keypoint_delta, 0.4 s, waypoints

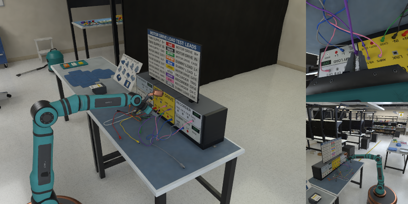R 1 901 1566, 63 71 32, -45 0 89, 11. Camera 1070, -1 46 89, 100 2 0

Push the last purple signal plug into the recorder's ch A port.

R625470441491499525498499505
